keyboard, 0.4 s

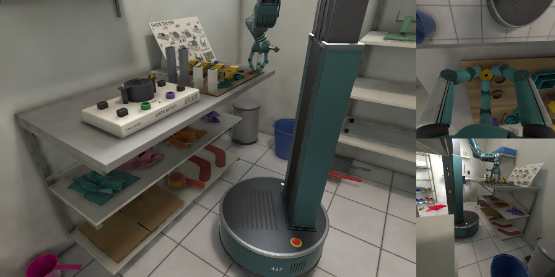R 258 374 1386, -11 99 -5, -91 -12 -39, 21, tips 0 -19 151, 17 10 152, -15 9 152. Base. Camera 1199, -1 50 86, 100 2 0

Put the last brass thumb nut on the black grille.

> a8 r62 s8 q2 x15
